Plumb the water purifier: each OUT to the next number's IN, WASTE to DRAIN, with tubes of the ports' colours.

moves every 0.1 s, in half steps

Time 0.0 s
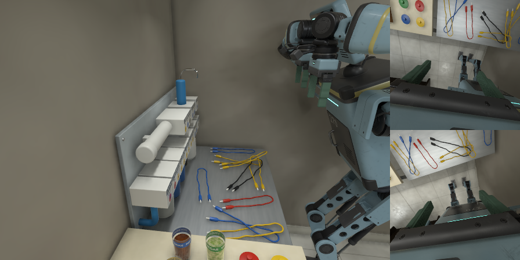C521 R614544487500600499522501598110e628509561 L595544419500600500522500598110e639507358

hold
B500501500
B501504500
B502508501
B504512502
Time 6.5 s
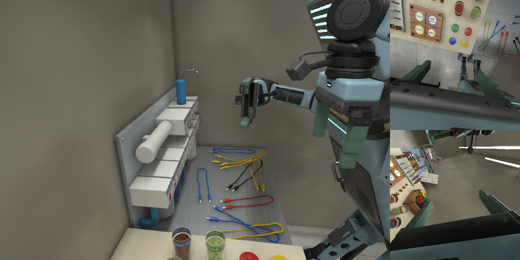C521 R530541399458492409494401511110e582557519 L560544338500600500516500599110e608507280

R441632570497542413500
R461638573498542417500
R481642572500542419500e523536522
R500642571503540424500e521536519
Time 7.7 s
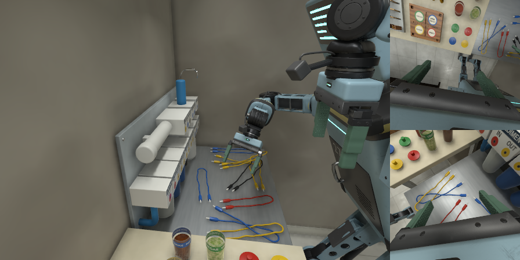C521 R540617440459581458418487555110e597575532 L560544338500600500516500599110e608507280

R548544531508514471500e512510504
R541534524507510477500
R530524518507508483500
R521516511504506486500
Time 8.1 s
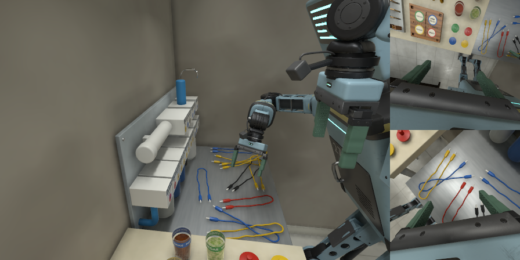C521 R549625445471589466422498562110e599576533 L560544338500600500516500599110e607507280

R511508506
hold
hold
R479506507502492500460 L489488494501504504500
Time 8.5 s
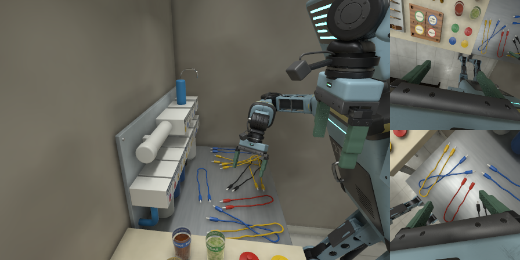C521 R550626446473590467423500563110e600576533 L560544338500600500516500599110e607507280

R456512514504484501460 L473474488501510508500
R428522522506474503460 L455460479502518512500
R407528531507464505460 L445450476504522517500
R398532536509460505460 L455458479504518515500
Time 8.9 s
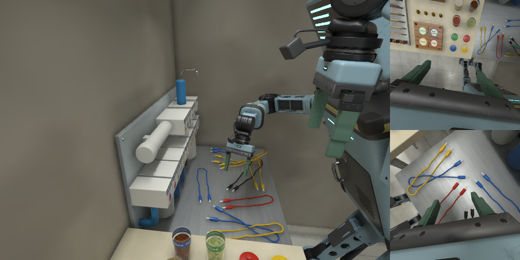C521 R536631451478591466412496547067e596577530 L552536334491600503528500596110e606508280

R396532533509462507460 L469472487503512508500
R398534532507462507473 L485486494
R403540530507460507500
R420560525507462509500
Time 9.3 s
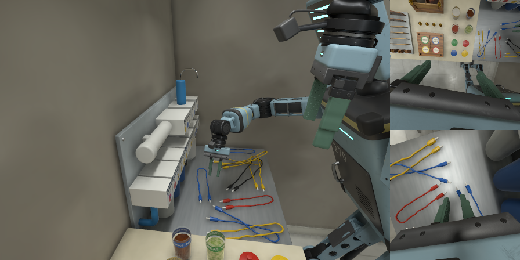C521 R514638458484593466402490520026e586581521 L548532333487599505533500594110e605508280

R437574517507464509500e463528448
R458568510505472507500e474524458
R473546504503480507500
R490524503
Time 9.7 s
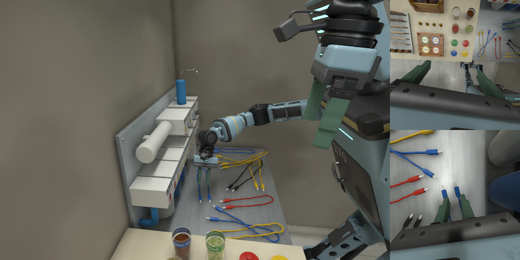C521 R504652461487593465401485498026e580586511 L548532333487599505533500594110e605508280

R498508502
R500500500
hold
R498504498
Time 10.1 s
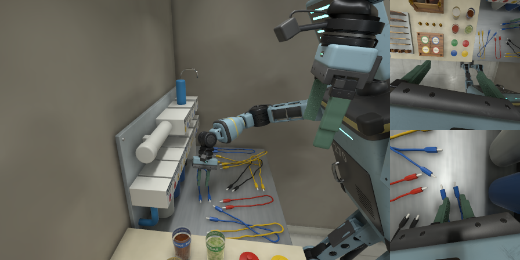C521 R503653461486593466401484497026e580587511 L548532333487599505533500595110e605508280

R492522497498500500500
R489542492496500499500
R488556488494500499500
R488558484
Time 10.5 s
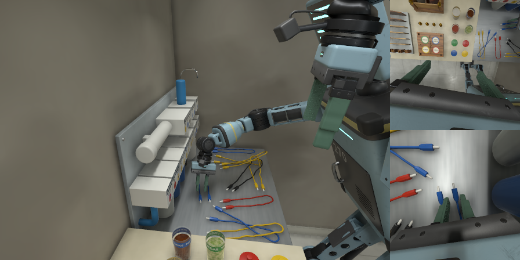C521 R501661459487592463401485497026e578591506 L548532333487599505533500595110e605508280

R492544487498500502500
R497524490
R501510496500500500500
hold
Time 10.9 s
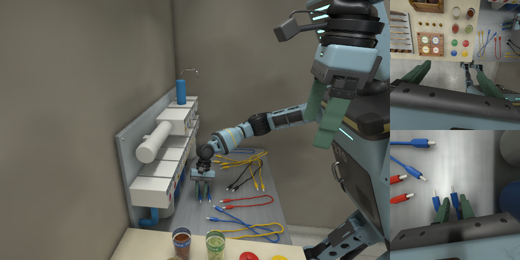C521 R500667457487592462401484497026e578595502 L548532333487599505533500595110e605508280

hold
R500500500500500500474
hold
hold
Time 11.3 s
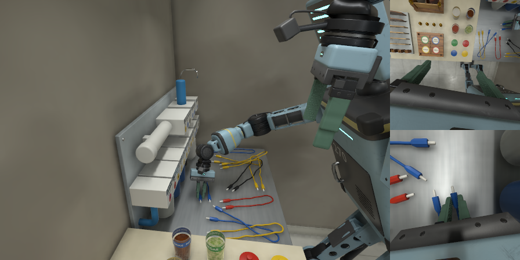C521 R500667457487592462401485497014e578595502 L548532333487599505533500595110e605508280

hold
hold
hold
R496486475
R492474446
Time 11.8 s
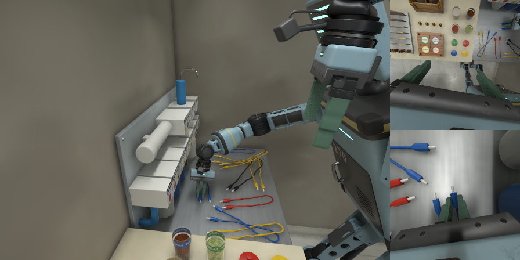C521 R500665453487591462401485497014e577595501 L548532333487599505533500595110e605508280

R487478411e472486456
R486492389e468492431
R486504387e471502419
R488512401e479506420
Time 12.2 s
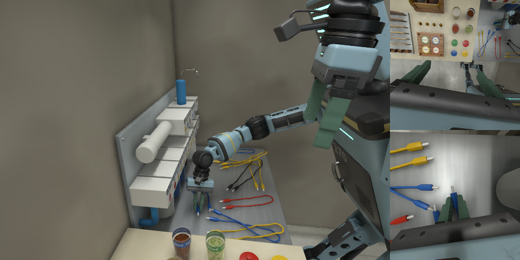C521 R497664431487592462401485497014e571593488 L548532333487599505533500595110e605508280

R491520434
R493516463500500502512
R498510486
R501504496
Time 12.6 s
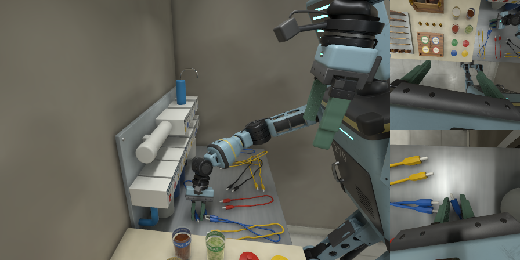C521 R496667423487592462401484497026e569595478 L548532333487599505533500595110e605508280

hold
R500496502
R501474504
R503448508
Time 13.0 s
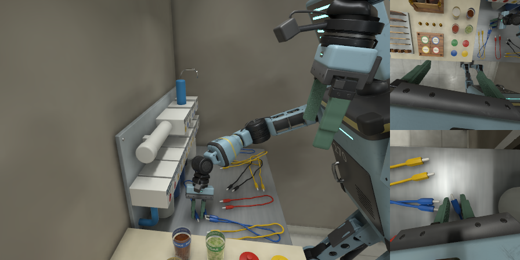C521 R496663424487592462401484497026e569594479 L548532333487599505533500595110e605508280

R505434521
R510436530
R507460521
R503486507
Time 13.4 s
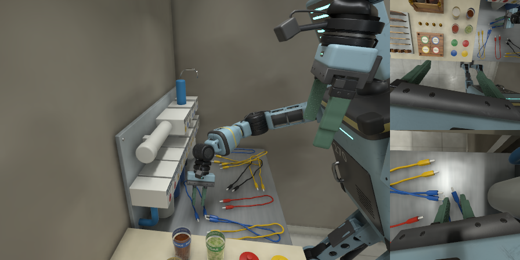C521 R498653428486592462401484497026e570589489 L548532333487599505533500595110e605508280

hold
hold
R514480498e500484516
R529458494500502500500e503474535
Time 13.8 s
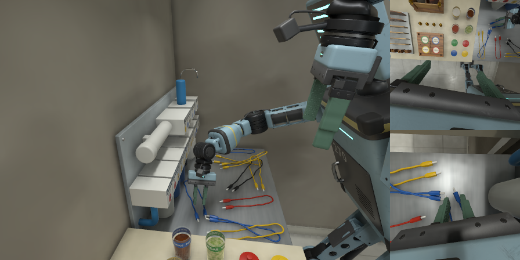C521 R499649428486591462401484497026e570588491 L548532333487599505533500595110e605508280

R542440488500506500500e508470544
R554440478498512498500e508472542
R550460461495528495500
R544492448493544493500
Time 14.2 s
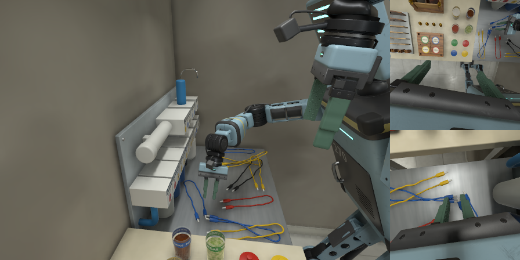C521 R510640421482591462402486513026e571582499 L548532333487599505533500595110e605508280

R538510437491554493500
R534516432489558494500
R534518432486560496500
R531518438486560496500
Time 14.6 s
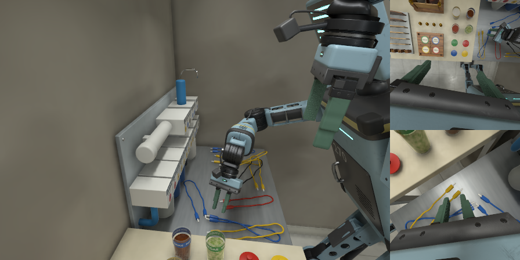C521 R518643407470589465416493554026e571586495 L548532333487599505533500595110e605508280

R525532451486560498500e499536465
R515542466488558500500
R507544483490548501500
R501536496492534501500
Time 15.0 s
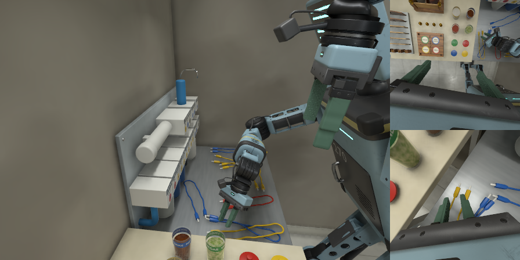C521 R520652401458586472443499582026e572595488 L548532333487599505533500595110e605508280

R499522504496518501500
R500508502
hold
hold
R491522493498502500508
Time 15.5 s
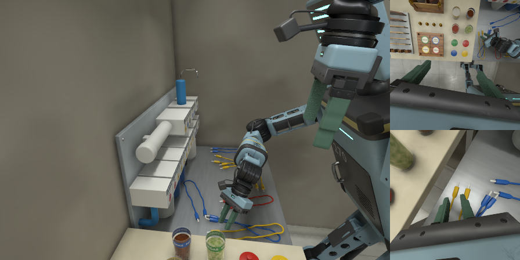C521 R520654401456586473447500585026e573598487 L548532333487599505533500595110e605508280

R482542485498506502500
R478556483497508504500
R476556484497506506500e507526469
R483544491e503516478
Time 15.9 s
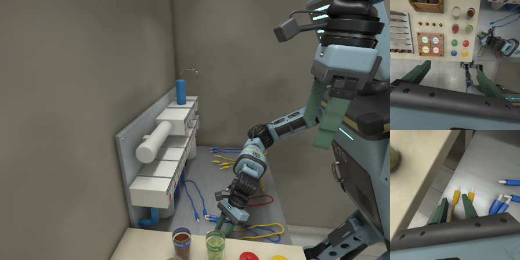C521 R516665398453584473451500587034e574604481 L548532333487599505533500595110e605508280

R490524499
R496510501
R498502500
hold
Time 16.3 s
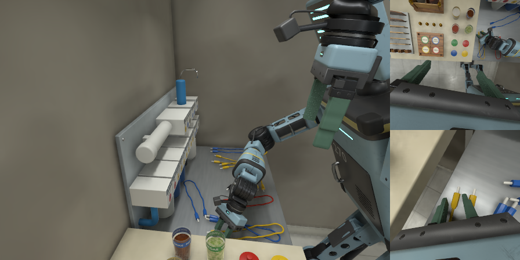C521 R514668398453584473451500587034e574605480 L548532333487599505533500595110e605508280

R500500500500502500466
hold
R500500500500500500500
hold
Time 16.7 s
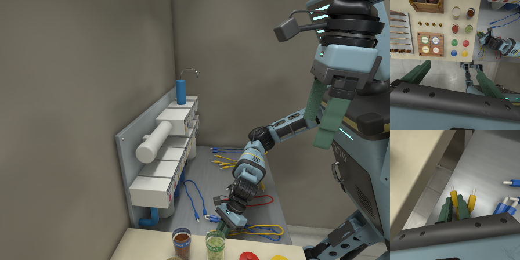C521 R514668398452584474451500587014e574605479 L548532333487599505533500595110e605508280

hold
hold
R504478503
R506452503
R504428503
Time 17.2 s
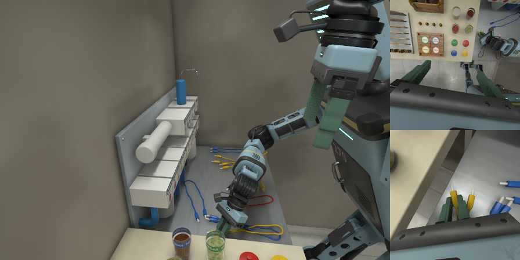C521 R515663398452584473451500587014e574603481 L548532333487599505533500595110e605508280

R504418503e483458518
R502412502e482454516
R500412502e484456512
R498416502500502502500e486460510
